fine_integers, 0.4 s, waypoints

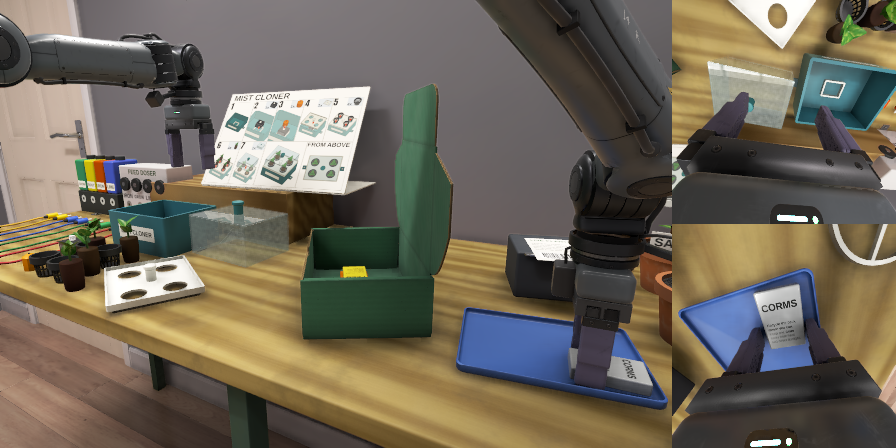R 348 -477 20, 0 0 -100, -100 -9 0, 60. L 428 297 215, 0 0 -100, 0 100 0, 94. Base. Camera -164 -453 294, 82 52 -24, 53 -85 -2
34826,-47730,1966,23218,-21138,-33,5965,42819,29671,21482,0,-31415,-3,9400,0,0,0

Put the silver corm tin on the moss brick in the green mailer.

34847,-47725,1970,23223,-21142,-22,4665,42816,29663,21485,4,-31411,2,9400,0,23,-2
